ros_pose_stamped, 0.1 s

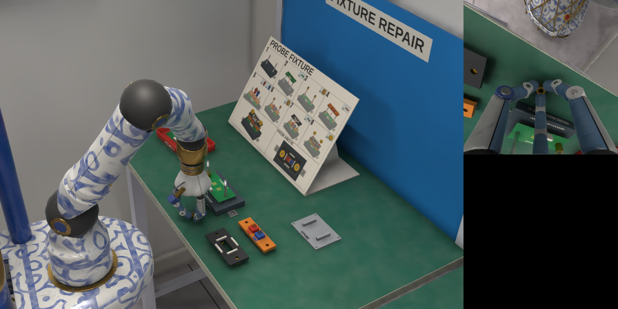R 366 99 16, -1 1 -100, -14 99 1, 11, tips 0 -13 147, 11 7 147, -13 7 147. Base. Camera -8 -1093 1131, 30 75 -60, 93 -37 0
pose: {position: {x: 0.3660, y: 0.0994, z: 0.0165}, orientation: {x: 0.068, y: -0.998, z: -0.003, w: 0.004}}
gripper: {position: 0.0115}
thumb: {thumb_x: 0.0000, thumb_y: -0.0131, thumb_z: 0.1470}
index: {index_x: 0.0114, index_y: 0.0065, index_z: 0.1470}
middle: {middle_x: -0.0131, middle_y: 0.0072, middle_z: 0.1469}
base: {forward: 0.0000, left: 0.0000, turn_left: 0.000}

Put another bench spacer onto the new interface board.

pose: {position: {x: 0.3661, y: 0.0994, z: 0.0198}, orientation: {x: 0.068, y: -0.998, z: -0.003, w: 0.004}}
gripper: {position: 0.0000}
thumb: {thumb_x: 0.0000, thumb_y: -0.0044, thumb_z: 0.1422}
index: {index_x: -0.0003, index_y: -0.0001, index_z: 0.1404}
middle: {middle_x: -0.0013, middle_y: 0.0013, middle_z: 0.1402}
base: {forward: 0.0001, left: 0.0001, turn_left: 0.000}
